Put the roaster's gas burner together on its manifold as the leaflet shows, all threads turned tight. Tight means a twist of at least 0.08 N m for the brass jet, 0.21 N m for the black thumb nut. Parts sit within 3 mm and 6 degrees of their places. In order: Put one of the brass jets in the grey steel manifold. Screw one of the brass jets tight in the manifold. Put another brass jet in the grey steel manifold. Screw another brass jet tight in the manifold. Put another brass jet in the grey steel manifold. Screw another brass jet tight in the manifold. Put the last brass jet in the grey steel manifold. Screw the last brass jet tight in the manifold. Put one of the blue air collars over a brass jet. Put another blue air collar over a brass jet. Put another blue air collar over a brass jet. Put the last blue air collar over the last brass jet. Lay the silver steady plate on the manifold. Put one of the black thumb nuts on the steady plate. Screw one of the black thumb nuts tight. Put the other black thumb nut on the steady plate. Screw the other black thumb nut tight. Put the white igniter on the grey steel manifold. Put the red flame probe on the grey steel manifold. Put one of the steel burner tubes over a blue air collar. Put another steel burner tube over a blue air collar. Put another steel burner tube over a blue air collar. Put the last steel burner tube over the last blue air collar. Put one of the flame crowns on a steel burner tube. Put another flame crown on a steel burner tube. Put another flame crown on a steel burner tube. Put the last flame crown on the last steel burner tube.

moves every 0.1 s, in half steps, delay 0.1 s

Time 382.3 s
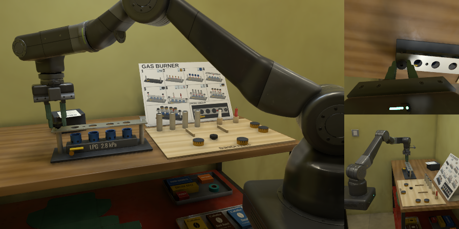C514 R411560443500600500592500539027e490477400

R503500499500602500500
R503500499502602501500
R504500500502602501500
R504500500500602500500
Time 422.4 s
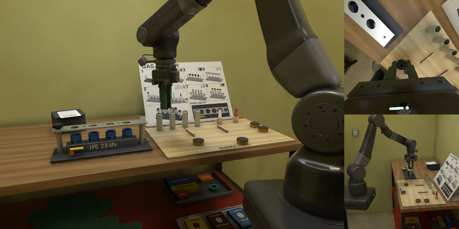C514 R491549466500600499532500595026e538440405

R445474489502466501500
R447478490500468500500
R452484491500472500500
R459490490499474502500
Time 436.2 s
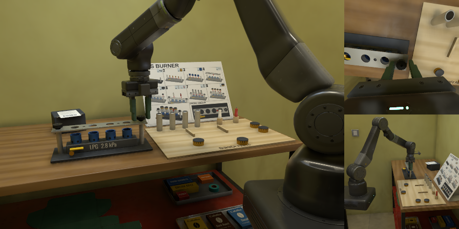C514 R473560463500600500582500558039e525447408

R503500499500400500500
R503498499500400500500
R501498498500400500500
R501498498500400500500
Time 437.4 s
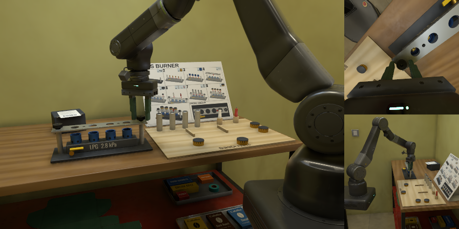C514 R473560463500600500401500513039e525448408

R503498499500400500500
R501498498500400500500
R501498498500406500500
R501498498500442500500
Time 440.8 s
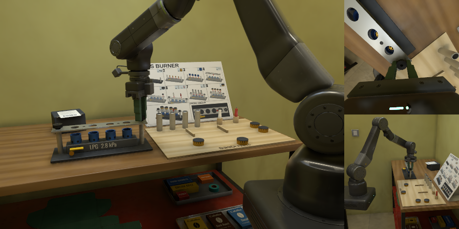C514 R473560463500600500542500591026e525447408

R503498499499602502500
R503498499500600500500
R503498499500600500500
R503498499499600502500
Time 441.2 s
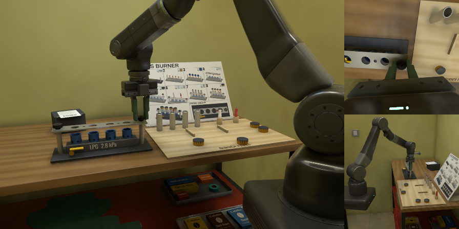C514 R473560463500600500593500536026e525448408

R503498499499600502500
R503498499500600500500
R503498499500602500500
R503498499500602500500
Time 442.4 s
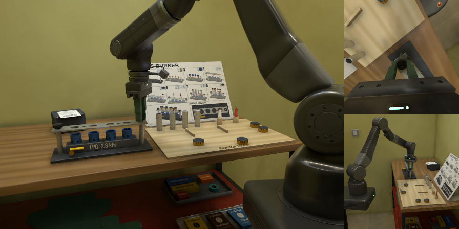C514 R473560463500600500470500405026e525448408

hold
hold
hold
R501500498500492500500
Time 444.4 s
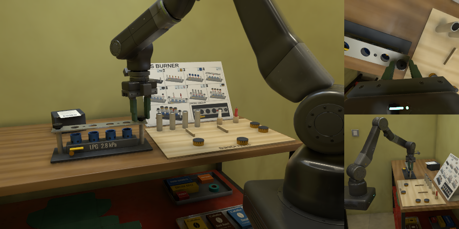C514 R473560463500600500569500572039e525448408

R503498499500400500500
R501498498502398501500
R501498498502398501500
R503498499500400500500
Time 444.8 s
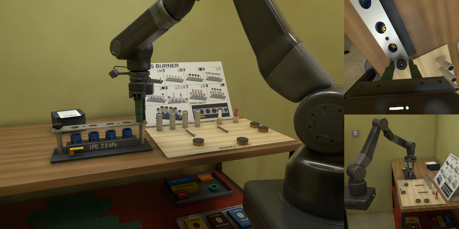C514 R473560463500600500499500600039e525448408

R503498499500400500500
R501498498500400500500
R502498497500400500500
R501500498500400500500
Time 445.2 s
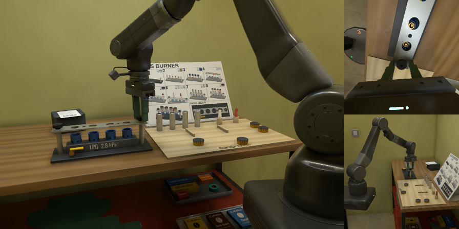C514 R473560463500600500430500572039e525448408

R503498499502400501500
R503498499502400501500
R501498498500400500500
R501500498500398500500
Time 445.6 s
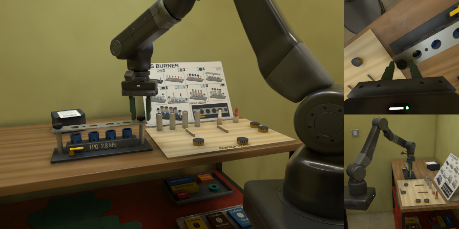C514 R473560463500600500400500503039e525447408

R503498499500398500500
R503498499500408500500
R501498498500444500500
R501498498500480500500
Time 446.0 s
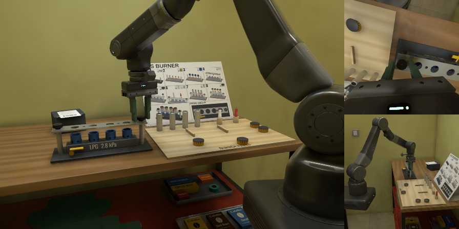C514 R473560463500600500421500438039e525448408

hold
R503498499499500502479
hold
hold
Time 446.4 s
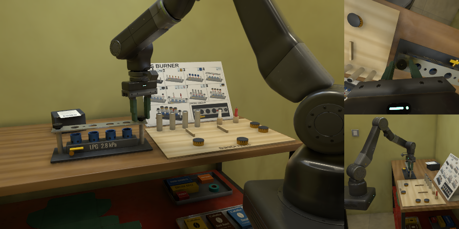C514 R473560463500600499424499435039e525448408

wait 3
R503498499501500498491
hold
hold
R503498499501542498500
R503498499501586498500
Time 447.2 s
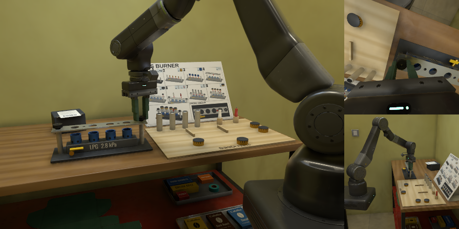C514 R473560463500600499421499438026e525448408

R503498499501600498500
R503498499501600498500
R503498499501600498500
R503498499501600498500
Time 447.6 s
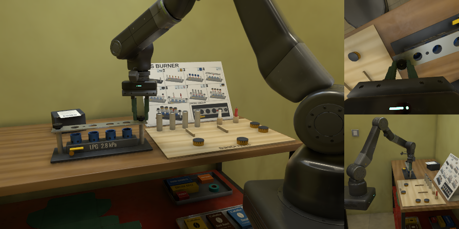C514 R473560463499600500400499509026e525448408

R503498499501600498500
R503498499498602499500
R503498499498602499500
R503498499498600499500
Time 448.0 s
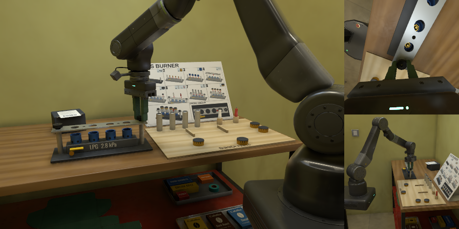C514 R473560463499600500435500576026e525447408

R503498499498600499500
R503498499498600499500
R503498499498600499500
R503498499498602499500
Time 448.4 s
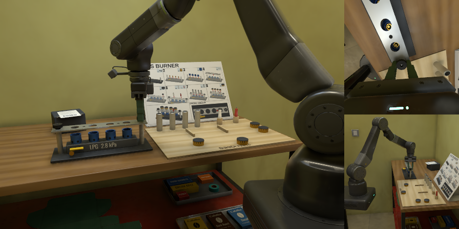C514 R473560463500600500505500600026e525448408

R503498499500602500500
R503498499500600500500
R503498499499600502500
R503498499499600502500
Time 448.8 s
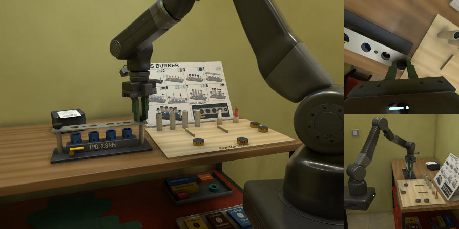C514 R473560463500600500573500568026e525448408

R503498499500600500500
R503498499500602500500
R503498499500602500500
R503498499500600500500
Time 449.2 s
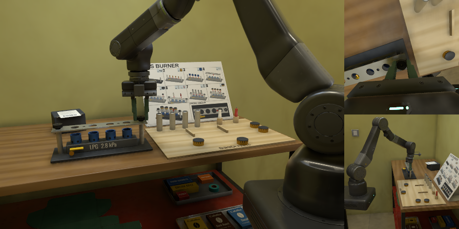C514 R473560463500600500600500498026e525448408

R503498499500600500500
R503498499500600500500
R503498499500600500500
R503498499500602500500
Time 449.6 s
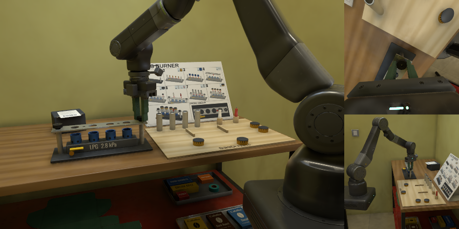C514 R473560463500600500564500423026e525448408

R503498499500602500500
R503498499500600500500
R503498499500600500500
R503498499500594500513
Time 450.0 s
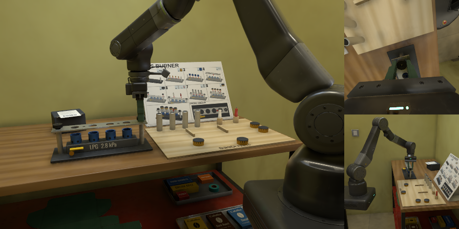C514 R473560463500600500492500400026e525448408

R503498499500558500500
R503498499500520500500
hold
hold
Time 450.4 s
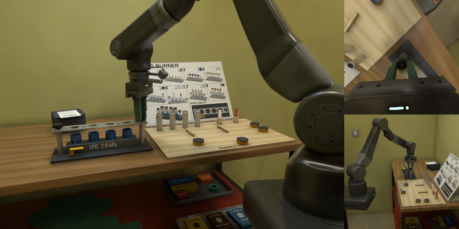C514 R473560463500600500466500406039e525448408

hold
R501498498500492500500
R501500498500456500500
R501500498502420501500
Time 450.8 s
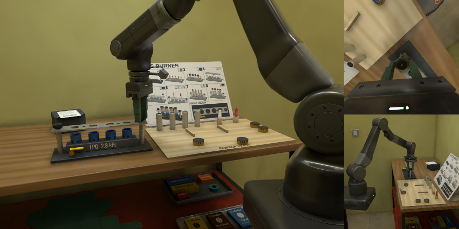C514 R473560463500600500473500404039e525448408

R501498498502404501500
R502496497500400500500
R502498497500398500500
R501500498500398500500
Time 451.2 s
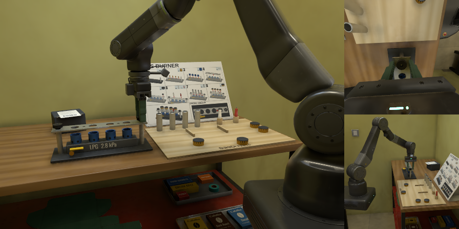C514 R473560463500600500544500410039e525448408

R503498499500400500500
R503498499500400500500
R503498499500400500500
R501500498500400500500
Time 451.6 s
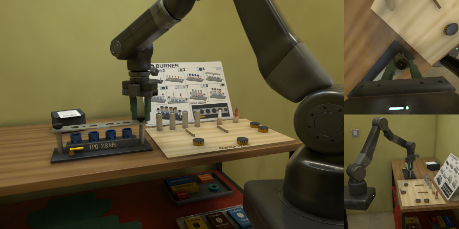C514 R473560463500600500594500466039e525448408

R501498498500400500500
R501498498500400500500
R503498499500400500500
R503498499500398500500
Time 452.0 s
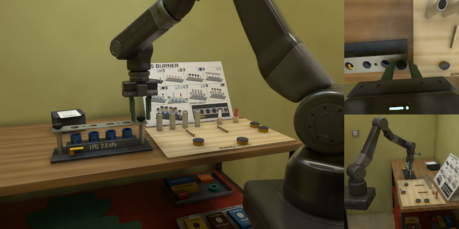C514 R473560463500600500587500549039e525448408

R503498499500398500500
R501498498500400500500
R501498498500400500500
R501498498502400501500
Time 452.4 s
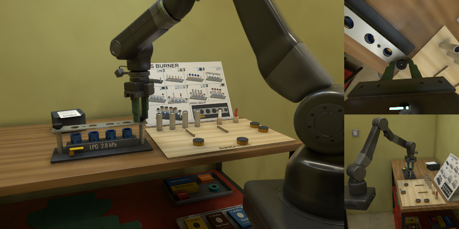C514 R473560463500600500528500596039e525448408

R503498499502400501500
R503498499500400500500
R503500499500400500500
R501500498500400500500
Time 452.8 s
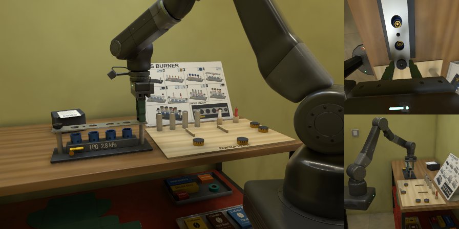C514 R473560463500600500462500593039e525448408

R502498497500400500500
R501498498500398500500
R503498499502398501500
R503498499502400501500
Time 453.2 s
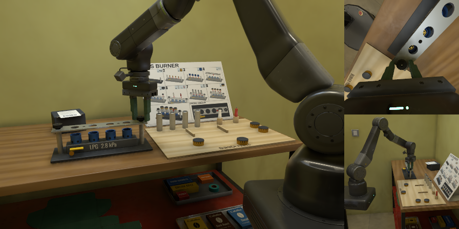C514 R473560463500600500408500540039e525448408

R501498498500400500500
R501498498500400500500
R501498498500400500500
R503498499500406500500
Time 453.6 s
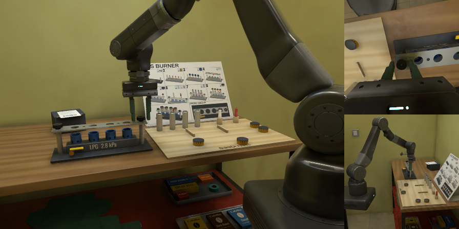C514 R473560463500600500406500466039e525448408

R503498499500442500500
hold
hold
R501500498500500500479
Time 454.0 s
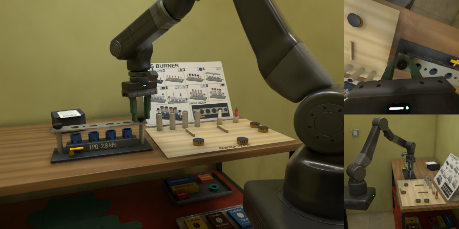C514 R473560463500600500424500435039e525448408

hold
hold
hold
hold
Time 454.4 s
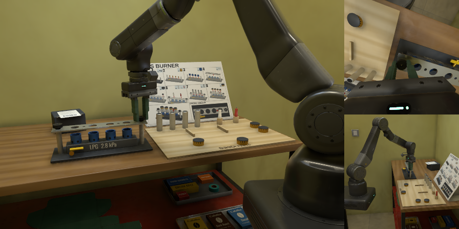C514 R473561463500600500424500435026e524448408

hold
R503498499499500502492
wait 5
R501498498500542500500
R503498499500584500500
R503498499500598500500
R503498499502598501500
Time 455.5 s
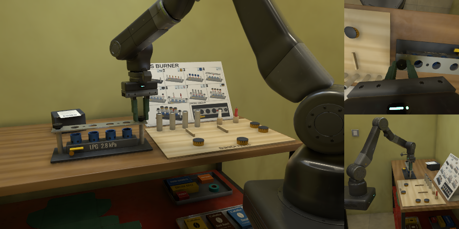C514 R473561463500600500404500470026e525448408

R503498499502598501500
R503498499500598500500
R503498499500600500500
R503498499500600500500
